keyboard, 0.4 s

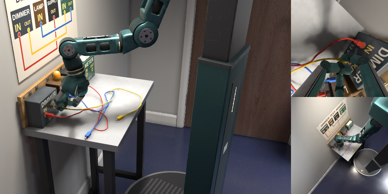R -286 625 1066, -42 90 10, -87 -43 23, 17, tips 0 23 124, 12 7 150, -12 7 149. Base. Camera 672, 1 47 88, 100 -3 0

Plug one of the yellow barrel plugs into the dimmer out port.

> a13 f1 w3 x15
